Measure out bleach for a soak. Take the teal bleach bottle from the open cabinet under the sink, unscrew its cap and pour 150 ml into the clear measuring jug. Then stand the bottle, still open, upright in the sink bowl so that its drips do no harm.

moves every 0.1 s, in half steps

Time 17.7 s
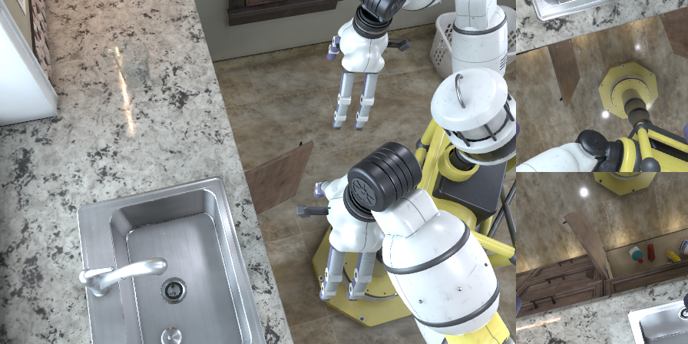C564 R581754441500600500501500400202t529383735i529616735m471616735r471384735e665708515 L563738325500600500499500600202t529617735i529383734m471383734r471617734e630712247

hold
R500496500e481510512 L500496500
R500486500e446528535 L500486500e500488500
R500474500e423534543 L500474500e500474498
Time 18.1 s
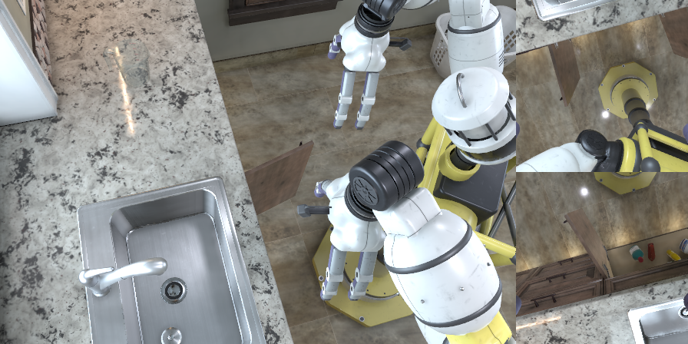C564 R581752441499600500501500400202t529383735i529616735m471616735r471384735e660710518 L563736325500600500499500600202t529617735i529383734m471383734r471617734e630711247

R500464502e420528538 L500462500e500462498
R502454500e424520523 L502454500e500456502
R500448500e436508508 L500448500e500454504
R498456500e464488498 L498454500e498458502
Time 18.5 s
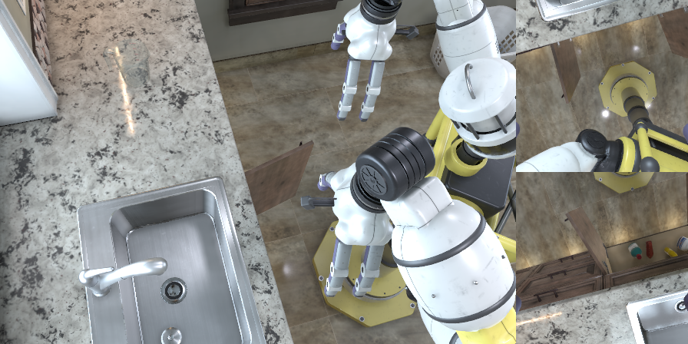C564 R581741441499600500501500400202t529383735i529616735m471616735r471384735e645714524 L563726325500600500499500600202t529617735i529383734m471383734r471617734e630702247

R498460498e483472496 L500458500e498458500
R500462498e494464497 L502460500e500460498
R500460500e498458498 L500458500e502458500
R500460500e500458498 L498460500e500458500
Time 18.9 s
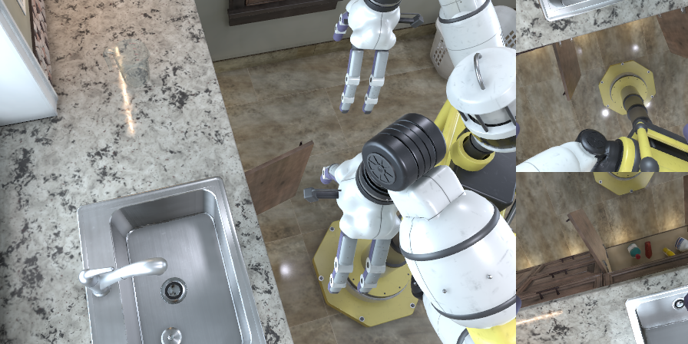C564 R581732441500600500501500400202t529383735i529616735m471616735r471384735e643706523 L563717325500600500499500600202t529617735i529383734m471383734r471617734e630693248

R500460500e500460500 L500460500e500460500
R500460500e500460500 L500460500e500460498
R500460500e500458500 L500460500e500460500
R500458500e502458500 L500460500e500458500
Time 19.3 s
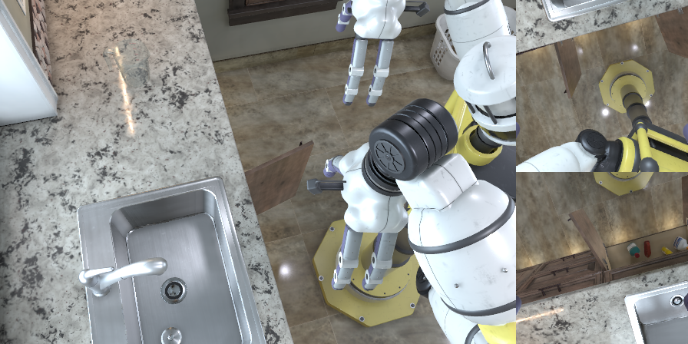C564 R581723441500600500501500400202t529383735i529616735m471616735r471384735e643698523 L563708325500600500499500600202t529617735i529383734m471383734r471617734e630684248

R500458500e500458500 L500460500e500458500
R500460500e500458500 L500458500e500458500
R500466500e500460502 L500464500e500460498
R500474500e501464506 L500476500e499466492
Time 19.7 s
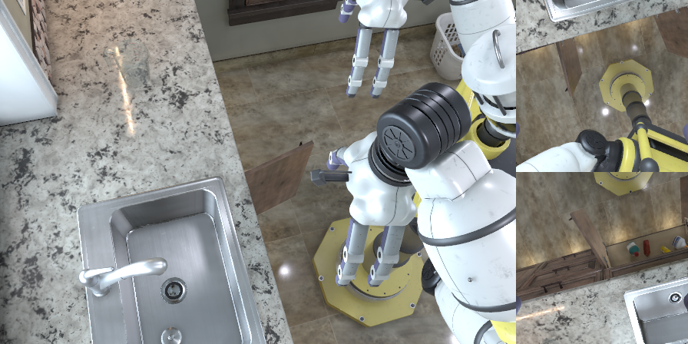C564 R581715441500600500501500400202t529383735i529616735m471616735r471384735e643689523 L563700325500600500499500600202t529617735i529383734m471383734r471617734e630675247

R500486500 L500488500e499480494
L500496500
hold
hold
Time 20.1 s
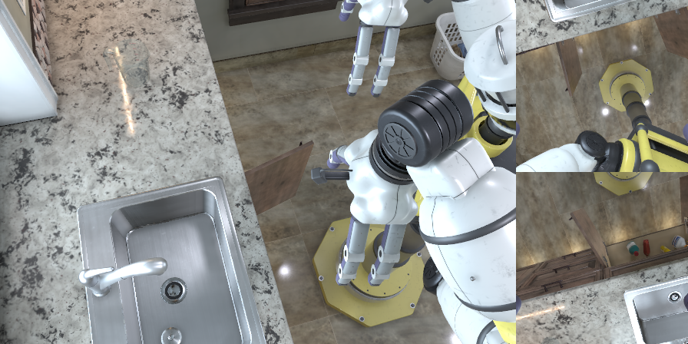C564 R581715441500600500501500400202t529383735i529616735m471616735r471384735e644686524 L563699325500600500499500600202t529617735i529383734m471383734r471617734e630672247

hold
L493512495502500502500t500498500i500503500m500503500r500497500e483516478
L485528490505500505500t500488500i500512500m500512500r500488500e467536456
L474548481511498507500t500488500i500512500m500512500r500488500e471550439
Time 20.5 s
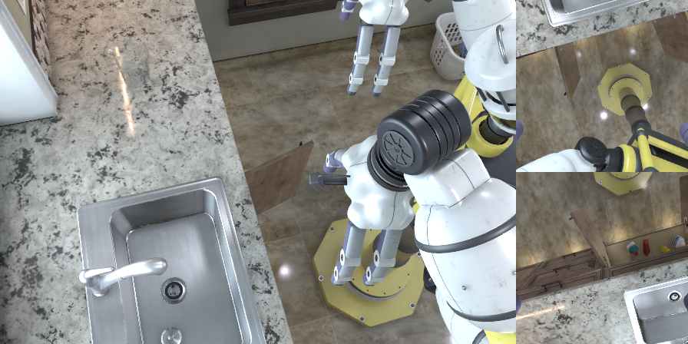C564 R581715441500600500501500400202t529383735i529616735m471616735r471384735e644686524 L561703324497600502499498600193t529609735i529391735m471391735r471609735e626676242

L465564476515498508500t500490500i500511500m500511500r500489500
L460578472518498512500t500494500i500511500m500511500r500489500e501568421
L454586469518498516500t500495500i500511500m500511500r500489500e504580415
L452592465520498516500t500494500i500511500m500511500r500489500e493598406
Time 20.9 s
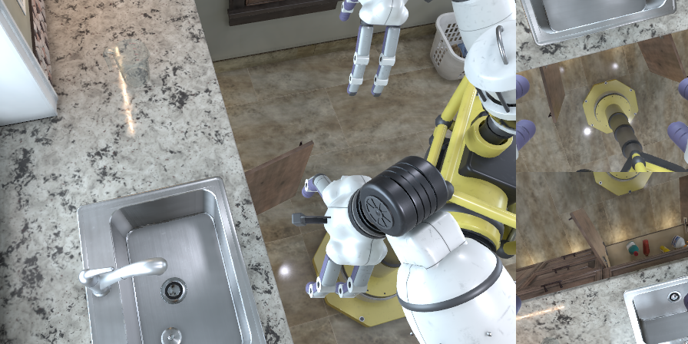C564 R581714441500600500501500400202t529383735i529616735m471616735r471384735e644686524 L551720319488598514498486599170t529600735i529405735m471405735r471595735e625690226

L450594466520498516500t500493500i500511500m500511500r500489500
L450594466520498518500t500492500i500511500m500511500r500489500
L454588469518498516500t500492500i500511500m500511500r500489500
L459578477516498514500t500492500i500504500m500504500r500496500
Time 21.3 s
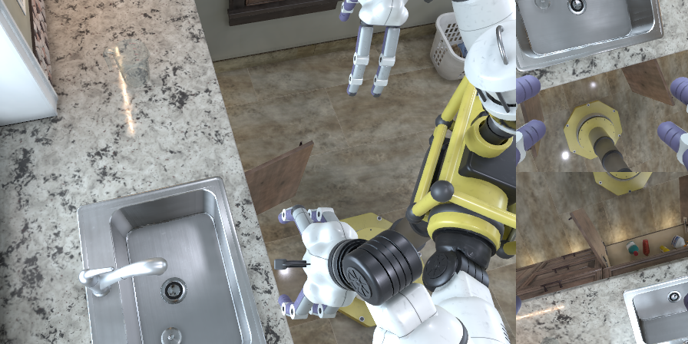C564 R581714441500600500501500400202t529383735i529616735m471616735r471384735e644686524 L540740312477593528498471596147t529590735i529418735m471418735r471582735e619716207

L460572483514500514500t500491500i500505500m500505500r500495500
L464566484512500513500t500491500i500504500m500504500r500496500
L471552491507502511500t500501500i500503500m500503500r500497500
L477536497503502508500t500493500i500516500m500516500r500484500
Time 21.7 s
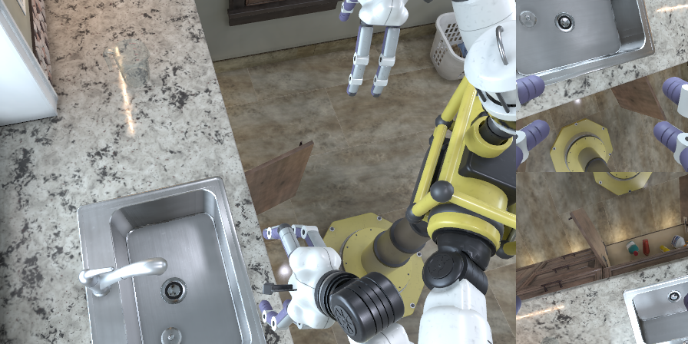C564 R580714441500600500501500400202t529383735i529616735m471616735r471384735e644686524 L532753310469588537503462592137t529584735i529421735m471421735r471579735e609746198

L484528502501502506500t500497500i500501500m500501500r500499500
L484526502501502506500t500495500
L482530498503502506500t500499500e441586509
L482530498503502506500e420606522
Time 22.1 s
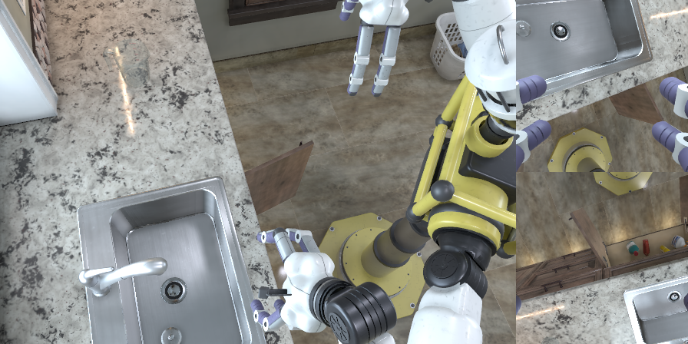C564 R581714441500600500501500400202t529383735i529616735m471616735r471384735e644686524 L529758311465585540506459591130t529578735i529423735m471423735r471577735e598763198

L478532505503504508500
L474538515501508510500e436596534
L467546524501510512500e459586527
L463552527502512514500e477580523
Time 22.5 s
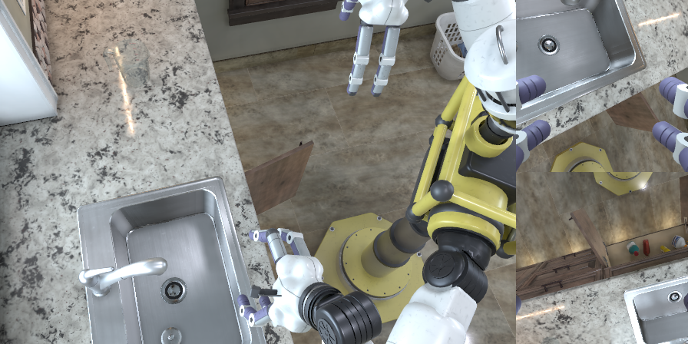C564 R581714441500600500501500400202t529383735i529616735m471616735r471384735e644686524 L522766315461580546516457589130t529578735i529423735m471423735r471577735e580790207

L459550541500516520500
L453546562499522524500
L455534576497526525500
L463522577497526523500e475522523
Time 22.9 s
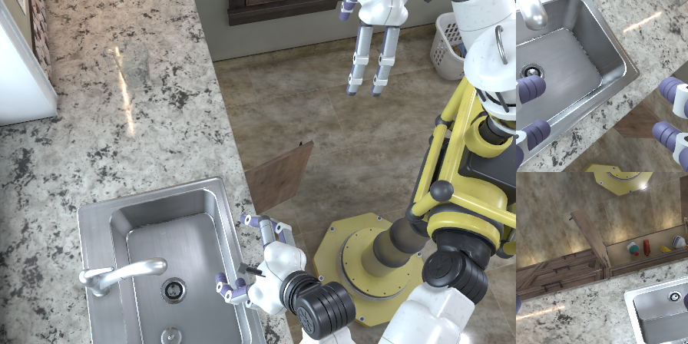C564 R581714441500600500501500400202t529383735i529616735m471616735r471384735e644686524 L512775328457574552537462585130t529578735i529423735m471423735r471577735e576802212

L470518582497524523500e464522533
L473522598495524523500e454522538
L480528603494520519500e449512544
L494532601493514513500
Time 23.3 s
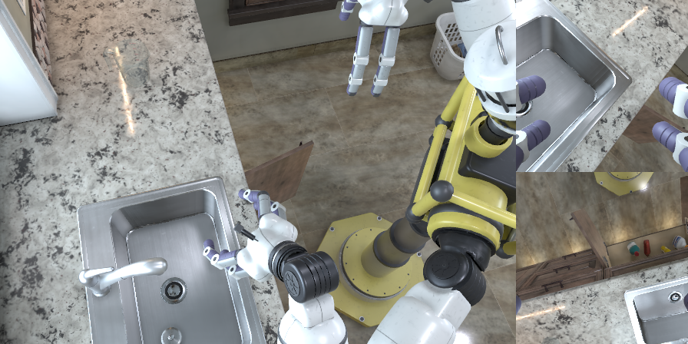C564 R581714441500600500501500400202t529383735i529616735m471616735r471384735e643686524 L507780348456571554555474580130t529578735i529422735m471423735r471577735e566803220

L505538594495506509500e449506548
L519550592492498503500
L533558589491492495500
L545564587489484489500
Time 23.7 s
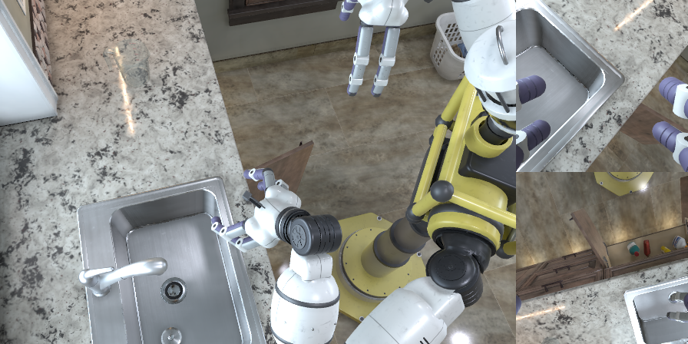C564 R581714441500600500501500400202t529383735i529616735m471616735r471384735e643686524 L512792368454575547551479583130t529578735i529422735m471422735r471577735e551805235

L550566579488478485500
L554564566488474483500
L560564561487472479500e434480609
L557560558487472477500e446446587
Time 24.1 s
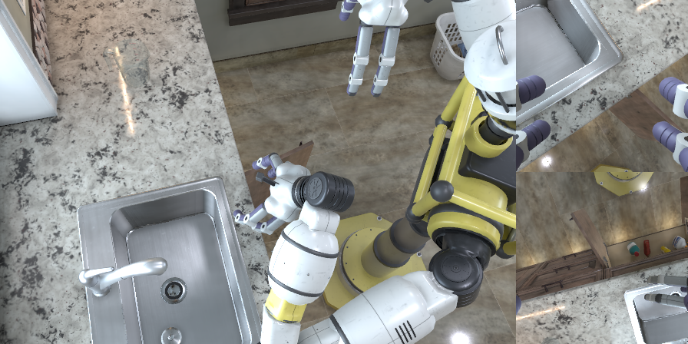C564 R581714441500600500501500400202t529383735i529616735m471616735r471384735e643686524 L524806381455584530529482594130t529578735i529422735m471422735r471577735e535804261

L557560556487472477500e454428572
L557562554489472477500e462426571
L557564554489472477500e467428574
L559570553489472477500e473426576
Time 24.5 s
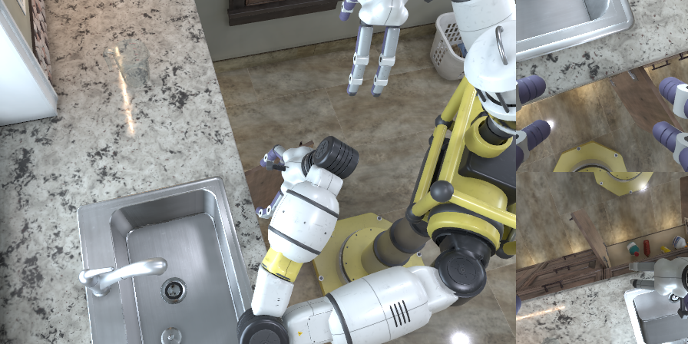C564 R581715441500600500501500400202t529383735i529616735m471616735r471384735e643686524 L536821392462592512504489599130t529578735i529422735m471422735r471577735e526789279

L557574552490472481500e477430573
Re500502502 L554580548490472483500e483430575
L553592542490470487500e487438578
Re502494504 L547590541491470493500e492430584
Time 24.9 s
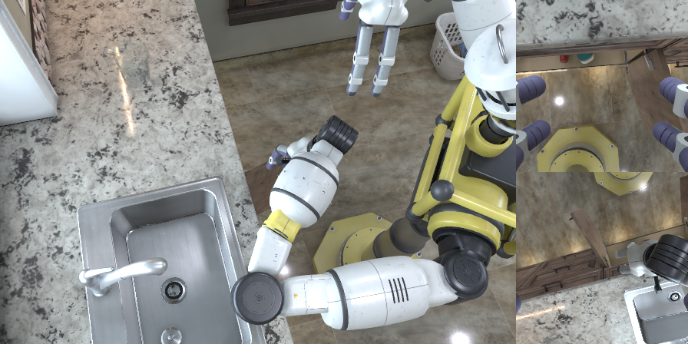C564 R580714441500600500501500400202t529383735i529616735m471616735r471384735e643686524 L548840401469595494478499598130t529578735i529422735m471422735r471577735e521773299

L548600535489474495500e496436589
L544602527488476499500e501438597
L535602522489476505500e507454608
L534608516489476509500e512478615
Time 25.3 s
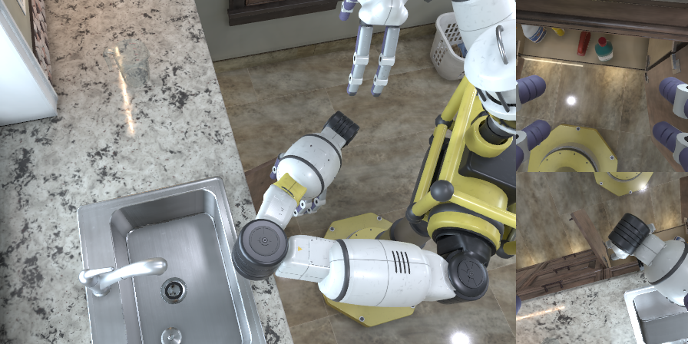C564 R581714441500600500501500400202t529383735i529616735m471616735r471384735e643686524 L556862406467591476458508591130t529578735i529422735m471422735r471577735e522761324

L529610511487478512500e511516611
L523608507488480514500e515550609
L523610503486480518500
L520612502486482520500
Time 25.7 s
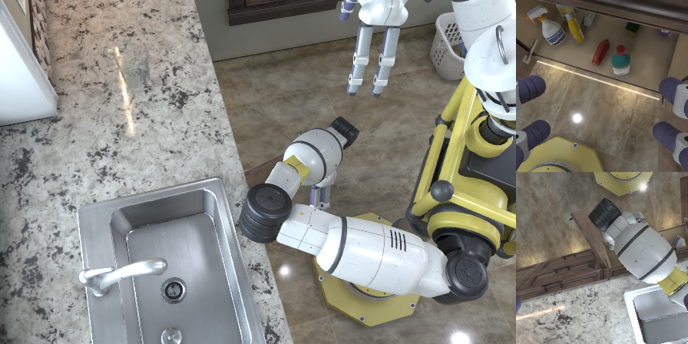C564 R581714441500600500501500400202t529383735i529616735m471616735r471384735e643686524 L561886406461583459442513580130t529578735i529422735m471422735r471577735e526769351

Re500502502 L518614502486486520500e534574603
L514616498484488518500e545550611
R500500500 L510614499484490518500e548560599
L506612497486494516500e545578577
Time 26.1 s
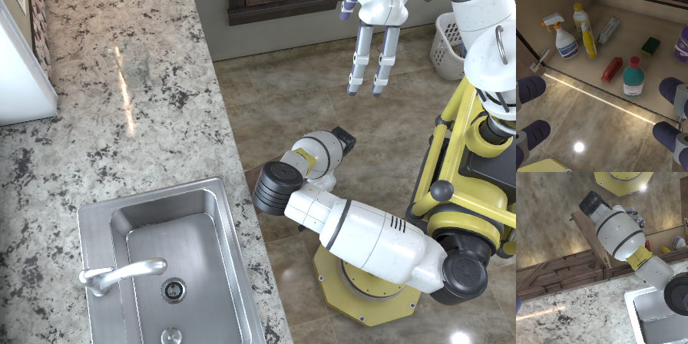C564 R581714442500600500501500400202t529383735i529616735m471616735r471384735e643686524 L563910405455569443431514571130t529578735i529422735m471422735r471577735e535785375

L499612494488500514500e543588557
L495618491487504512500
L489612491487510510500
L485612490487514508500
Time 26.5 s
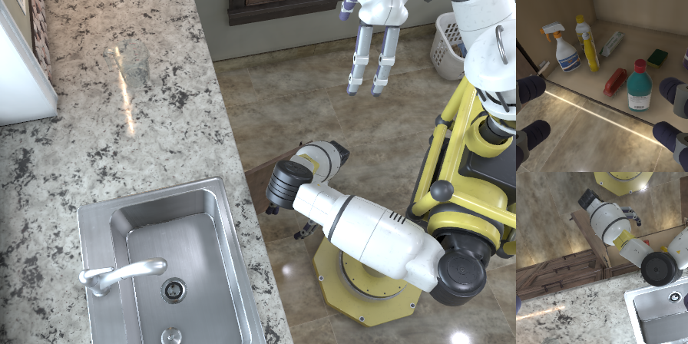C564 R581714441500600500501500400202t529383735i529616735m471616735r471384735e643686524 L560935403448556435431518570130t529578735i529422735m471422735r471577735e547806388

L478610486489518505500e542590517
L472608483488524501500e536598496
L465608480488528501500e529602472
L461608476492528503500e525608457
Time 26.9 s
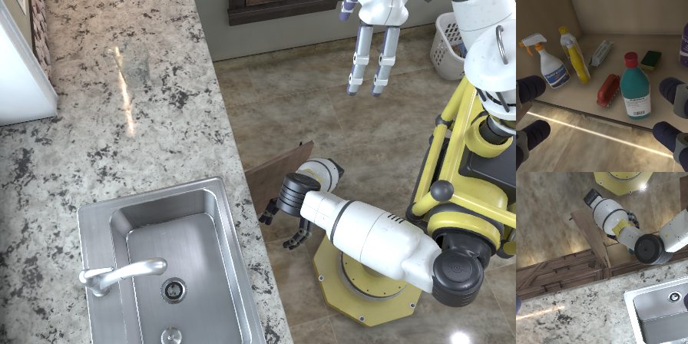C564 R581714441500600500501500400202t529383735i529616735m471616735r471384735e643686524 L553957399438545436441526576130t529578735i529422735m471422735r471577735e557829390

L461604474497526504500e522600449
L456602469499526506500e518596435
L454598467503526508500e518590429
L451600462507524509500e519574439
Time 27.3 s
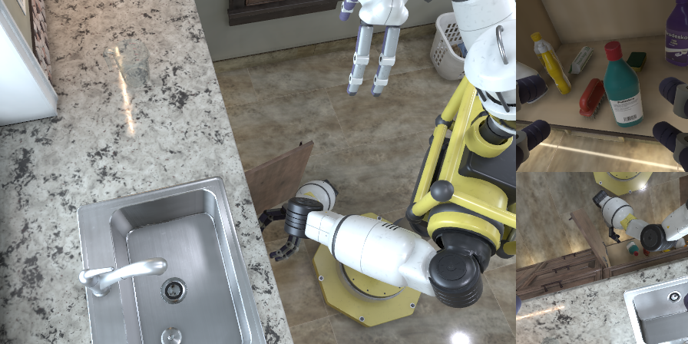C564 R581714441500600500501500400202t529383735i529616735m471616735r471384735e643686524 L543979393426539445451525583130t529578735i529422735m471422735r471578735e564851379

L449596460511522511500e518562448
L447592460516520514500e519562437
L444590454520520514500e517558436
L451576458522518512500e512542448
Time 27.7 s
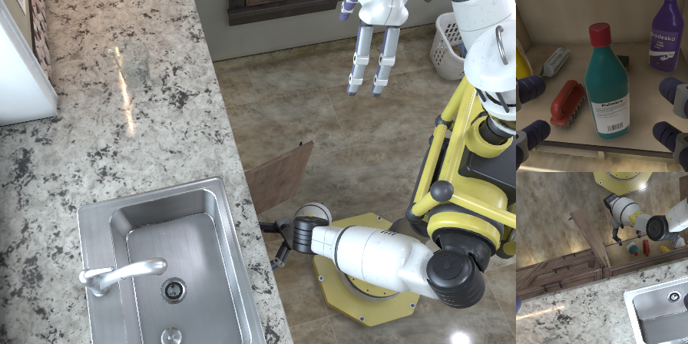C564 R581714441500600500501500400202t529383735i529616735m471616735r471384735e644686524 L531997386416534457458511590130t529578735i529422735m471422735r471578735e572866369

L457562463519514510500e508534453
L468546472515510506500e503526459
L480532480512508503500e498516468
L491516489
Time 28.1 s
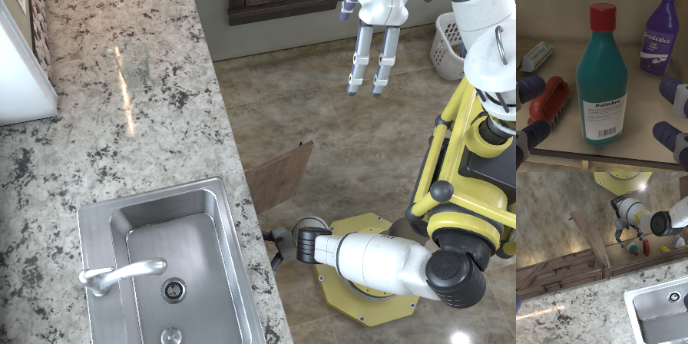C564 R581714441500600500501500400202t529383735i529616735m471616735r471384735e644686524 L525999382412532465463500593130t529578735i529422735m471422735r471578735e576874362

hold
hold
L498500498
hold
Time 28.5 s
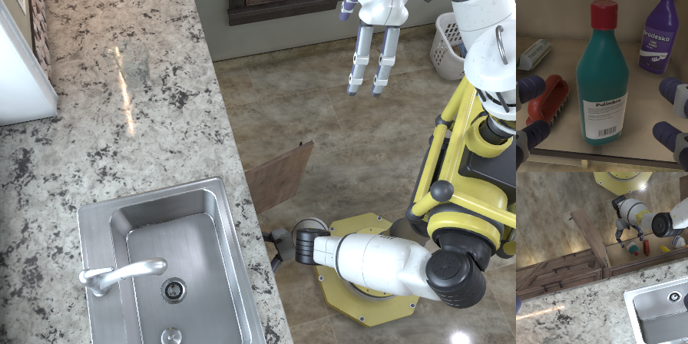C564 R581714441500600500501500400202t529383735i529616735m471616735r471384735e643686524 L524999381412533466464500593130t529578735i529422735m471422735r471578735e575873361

Lt500497500i500502500m500502500r500498500
L489504495t500495500i500503500m500503500r500497500
L475510489t500491500i500512500m500512500r500488500
L458518483t500494500i500506500m500506500r500494500
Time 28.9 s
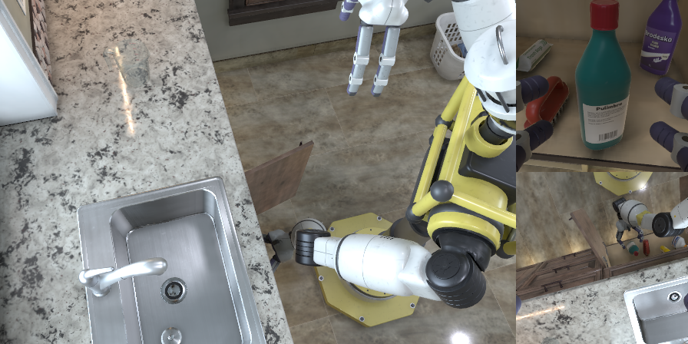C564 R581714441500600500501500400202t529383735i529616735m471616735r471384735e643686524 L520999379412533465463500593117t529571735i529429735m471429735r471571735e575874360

L447522480i500507500m500507500r500493500
L439524477t500485499i500523498m500523498r500477498
L437524475t500497500i500504500m500503500r500497500
L447522478t500499500i500499500m500499500r500501500
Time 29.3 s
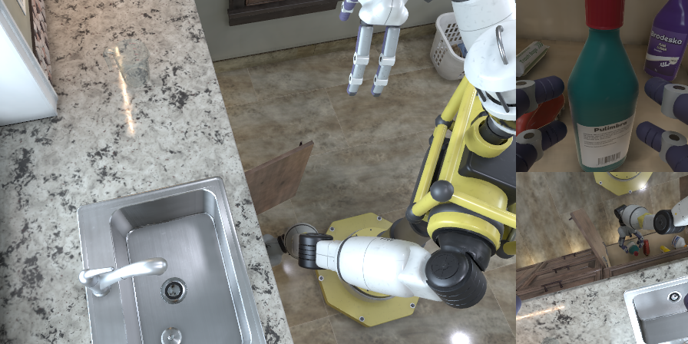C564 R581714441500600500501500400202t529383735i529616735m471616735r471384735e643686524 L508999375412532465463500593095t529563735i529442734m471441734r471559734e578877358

L458518483
L473510491
hold
L500502500
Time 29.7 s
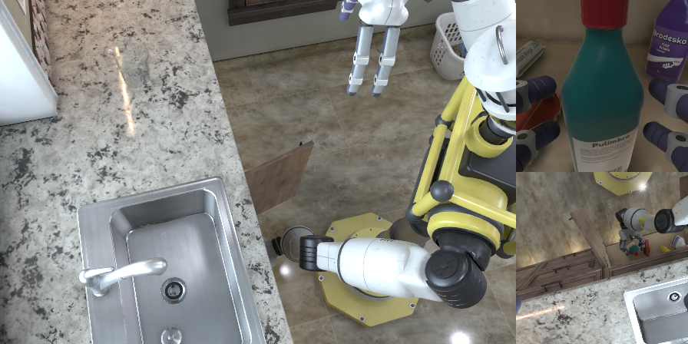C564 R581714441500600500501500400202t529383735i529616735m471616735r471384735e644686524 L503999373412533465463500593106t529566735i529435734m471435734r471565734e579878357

Lt500498500i500502500m500502500r500498500
Lt500495500i500505500m500505500r500495500
hold
Lt500495500i500505500m500505500r500495500
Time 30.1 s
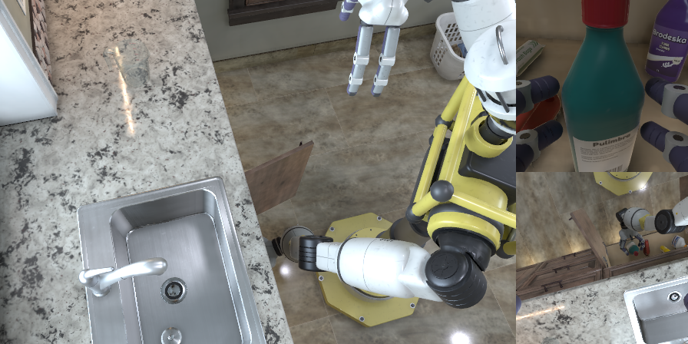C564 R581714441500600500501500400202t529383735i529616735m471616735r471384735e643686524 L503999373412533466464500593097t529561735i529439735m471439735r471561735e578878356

Lt500495500i500505500m500505500r500495500
Lt500495500i500505500m500505500r500495500
Lt500495500i500505500m500505500r500495500
Lt500495500i500505500m500505500r500495500
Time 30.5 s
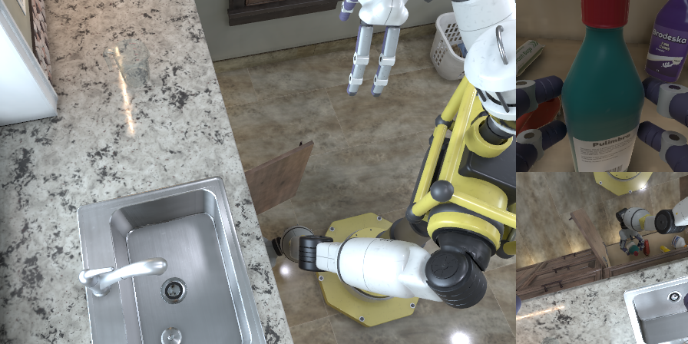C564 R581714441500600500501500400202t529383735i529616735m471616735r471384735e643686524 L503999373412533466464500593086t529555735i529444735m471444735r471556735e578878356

Lt500495500i500505500m500505500r500495500
Lt500494500i500505500m500505500r500501500
Lt500500499i500505500m500501500r500501500
Lt500493498i500509498m500510498r500489498
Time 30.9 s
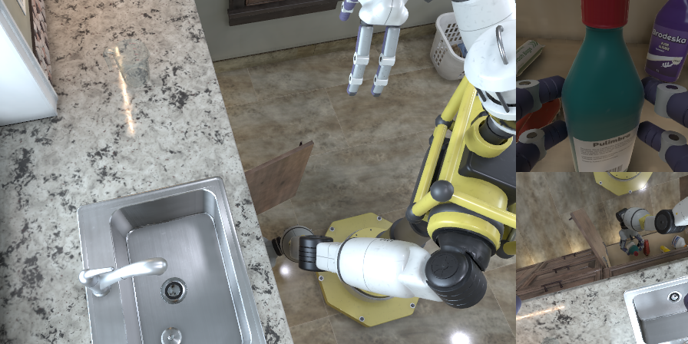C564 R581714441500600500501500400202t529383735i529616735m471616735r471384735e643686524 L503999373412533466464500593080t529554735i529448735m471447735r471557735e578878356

Lt500482496i500523495m500524495r500472495
Lt500471493i500536490m500538490r500459490
Lt500471492i500538489m500539489r500458488
L504490502m500539489
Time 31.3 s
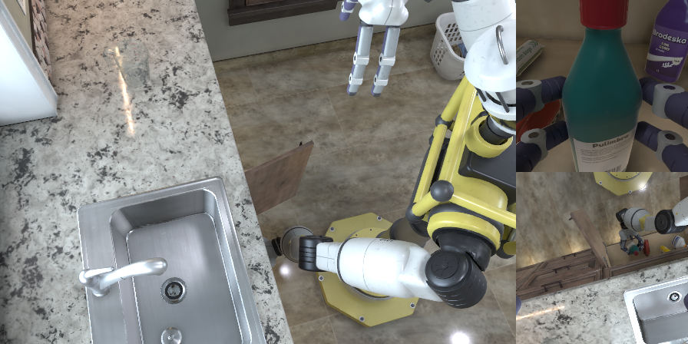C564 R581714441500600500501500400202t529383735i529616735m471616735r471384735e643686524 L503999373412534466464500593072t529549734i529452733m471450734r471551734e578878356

L508474501t500474493r500461489
L506462503r500462489
L504458503
L502468504
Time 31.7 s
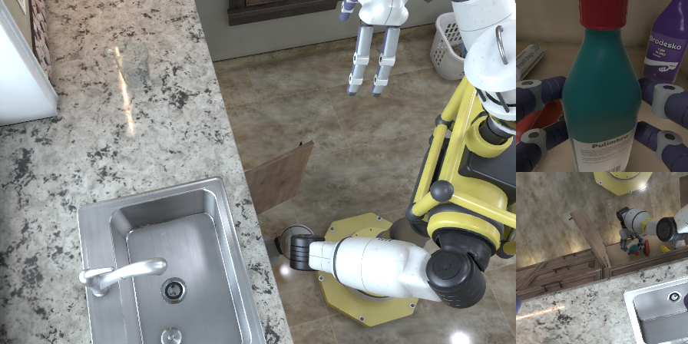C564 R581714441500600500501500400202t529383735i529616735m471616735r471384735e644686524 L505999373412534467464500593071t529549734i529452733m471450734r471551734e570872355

hold
hold
hold
hold
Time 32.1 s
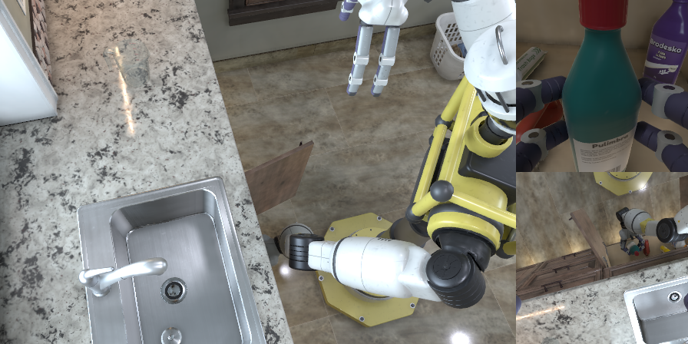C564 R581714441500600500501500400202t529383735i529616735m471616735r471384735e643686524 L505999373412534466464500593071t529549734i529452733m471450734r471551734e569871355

hold
R498504500500504500500t500508500i500492500m500492500r500508500e508494499 L511488507498498502500
R496506500500510500500t500512500i500488500m500488500r500512500e518486498 L524478513
R494508503500518500500t500511500i500489500m500489500r500511500e526478497 L541466521498496500500
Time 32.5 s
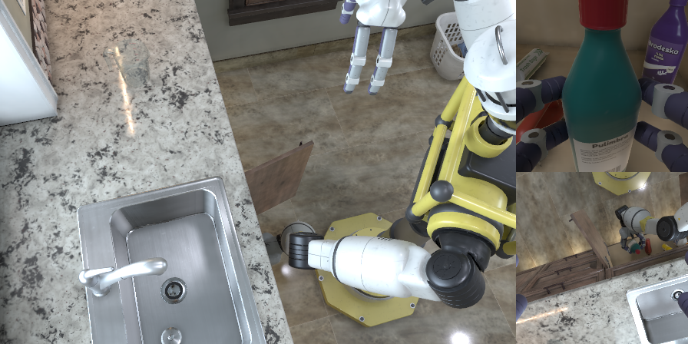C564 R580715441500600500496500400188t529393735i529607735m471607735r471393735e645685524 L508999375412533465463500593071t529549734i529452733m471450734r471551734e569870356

R492510503500524500500t500508499i500489499m500489499r500511499e522482499 L549456524496492502500
R488516503500530500500t500506500i500489500m500489500r500511500e514490500 L565446537497490504500
R487518506500536502500t500505500i500489500m500489500r500511500 L573438542495490505500
R486518504500538502500t500506500i500488500m500488500r500512500 L578432543494490503500
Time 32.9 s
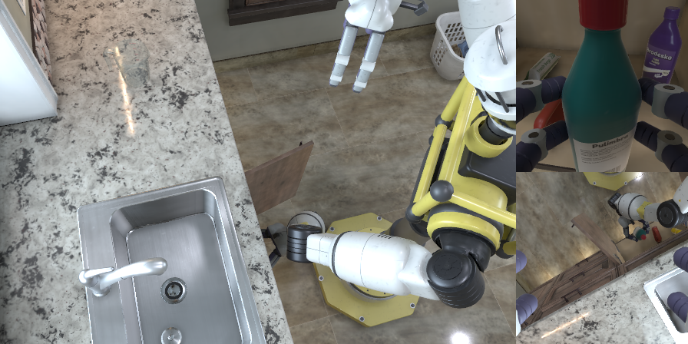C564 R577719442500600500471501404167t529401735i529594735m471594735r471406735e648682523 L523993383414532460458502591071t529549734i529452733m471450734r471551734e567866361

R488516503500536502500t500507500i500489500m500489500r500511500 L573428542494490503500
R486516502498536500500t500508500i500489500m500489500r500511500e510492499 L571424540494492503500
R486516504498536500500t500509500i500488500m500488500r500512500 L569420540494494503500e497482527
R488516503500536502500t500509500i500488500m500488500r500512500 L563414539494496501500
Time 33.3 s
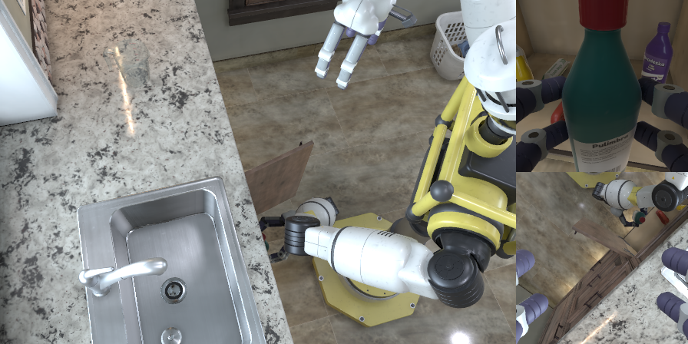C564 R574722443500600500446500416142t529412735i529579735m471579735r471421735e650680522 L538977391416532456455504589071t529549734i529452733m471450734r471551734e564860366

R488516503500536502500t500509500i500488500m500488500r500512500 L559412537494498497500e485454546
R488516503500534500500t500509500i500488500m500488500r500512500 L549408537493500495500e482424573
R489514505498534500500t500510500i500488500m500488500r500512500 L544402535493502493500e479406581
R488514503500536502500t500510500i500488500m500488500r500512500 L538396532493504491500e474402566
